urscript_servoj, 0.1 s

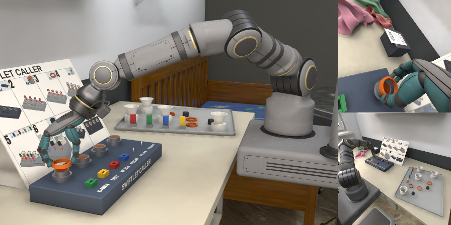R joints -63 59 -42 67 50 32 -16, 542 395 85, -1 1 -100, 87 50 0, 38, tips 12 13 104, 20 63 106, 5 63 105. Torso joints 531. Base. Camera 73 1064 395, 30 -92 -24, -95 -31 1
servoj([-1.0961, 1.0273, -0.7343, 1.1627, 0.8689, 0.5552, -0.2821])
rq_move(136)
set_thumb([0.012, 0.013, 0.104])
set_index([0.020, 0.063, 0.106])
set_middle([0.005, 0.063, 0.105])
set_torso([0.531])
set_base([0.000, 0.000, 0.0000])

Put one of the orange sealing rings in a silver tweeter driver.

servoj([-0.9659, 0.9703, -0.5660, 1.2116, 0.9977, 0.5048, -0.4491])
rq_move(184)
set_thumb([0.013, 0.021, 0.103])
set_index([0.020, 0.059, 0.105])
set_middle([0.005, 0.059, 0.104])
